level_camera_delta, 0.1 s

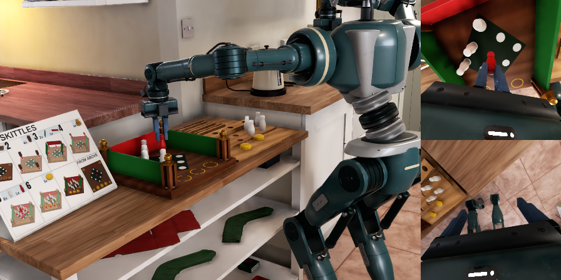R 462 246 1967, 0 100 0, 89 0 46, 110. L -178 447 1490, 0 100 0, 92 0 40, 16. Base. Camera 1295, -1 30 95, 100 4 0

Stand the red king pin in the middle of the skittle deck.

R500500500 L499522501500500500494
